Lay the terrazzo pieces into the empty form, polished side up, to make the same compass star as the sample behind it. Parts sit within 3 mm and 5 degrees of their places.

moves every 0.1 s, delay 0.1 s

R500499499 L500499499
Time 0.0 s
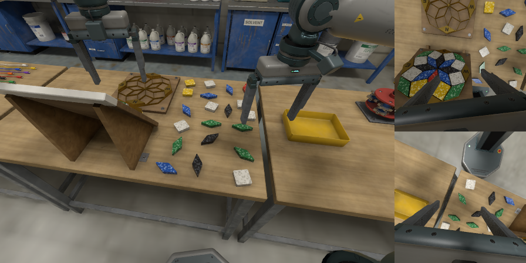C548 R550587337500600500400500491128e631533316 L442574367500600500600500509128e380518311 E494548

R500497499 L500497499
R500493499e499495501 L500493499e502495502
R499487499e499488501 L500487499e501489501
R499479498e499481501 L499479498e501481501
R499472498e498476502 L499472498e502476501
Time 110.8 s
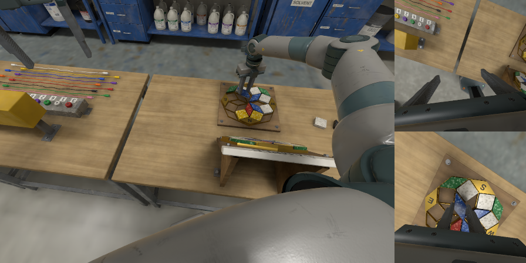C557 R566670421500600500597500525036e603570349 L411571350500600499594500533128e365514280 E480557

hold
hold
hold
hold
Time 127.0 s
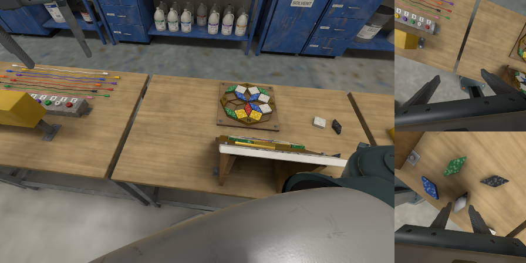C557 R644675295500600500590500543053e660537250 L411571352500600500594500533128e363515282 E480557

R499517500
R499513499
R499509500
hold
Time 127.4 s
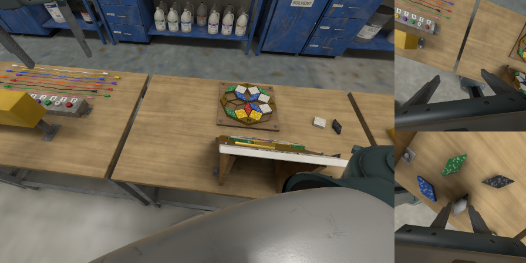C557 R644681295499600500590500544053e660540254 L411571352500600500594500533128e363515282 E480557

hold
hold
R500499498500500500460
R500499498500500500460
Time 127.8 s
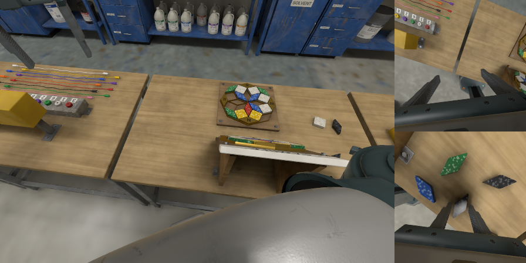C557 R644682295500600500590500543053e661541256 L411571352500600500594500533128e363515282 E480557

R500499498500500500464
R499499499
R499498499
R499491499
R499482500500501500500
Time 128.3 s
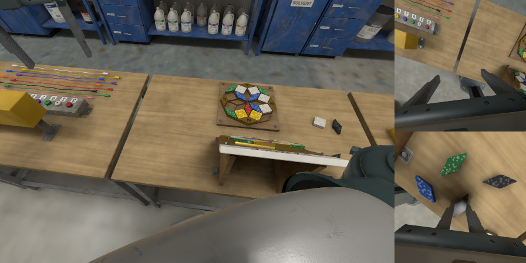C557 R644682295500600500590500543036e661541256 L411571352500600500594500533128e363515282 E480557

R499472505500505500500
R499467513500510500500e498489486
R496469527500515500500e500495492
R494474539500519500500
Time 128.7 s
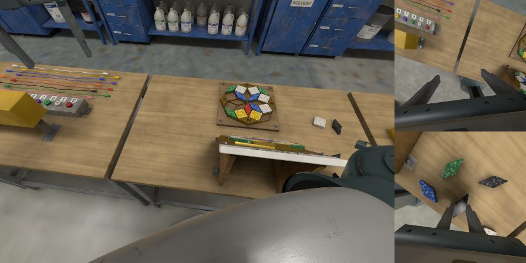C557 R644674298500600500593500538036e660537252 L411571352500600500594500533128e363515282 E480557

R488481552500521500500
R483488561500522500500
R477492565500522500500e500521545
R472495566501522500500e498525549
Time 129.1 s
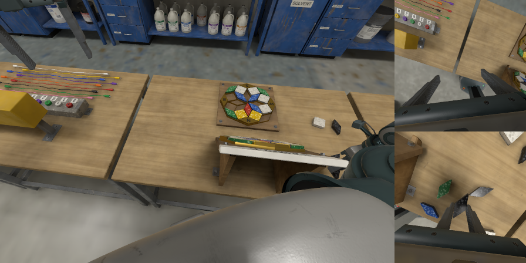C557 R641669314499600500599501516036e660540256 L411572352500600500594500533128e363515282 E480557

R467497565501522500500e496525551
R464497563501522499500
R461498561501522499500
R458498560500522500500
